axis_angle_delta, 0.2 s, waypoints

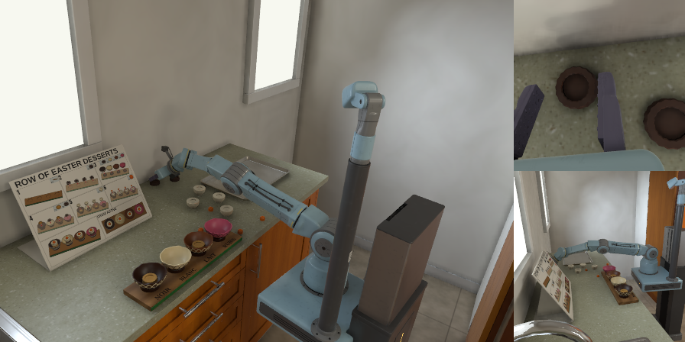R 929 17 40, 78 15 -61, 20 -98 0, 53. Base. Camera -422 1034 884, 56 -71 -43, -76 -64 7

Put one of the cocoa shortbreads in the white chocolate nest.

position: 0.5 0.5 -1.5; rotation: 0.24 -0.92 0.31 0.2
base: 0.0 0.0 0.0
